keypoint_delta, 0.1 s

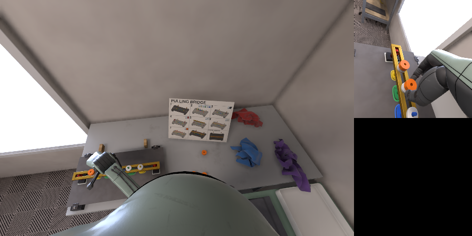R -408 813 262, 0 100 0, -85 0 52, 14, tips 18 33 148, 20 79 150, 9 53 76, -13 51 68. Base. Head 10 53. Camera 948, 0 80 61, 100 0 0

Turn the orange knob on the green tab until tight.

R500500499484500503515500497t503518495i503482495m500500500r500500500 B500500500 E499500
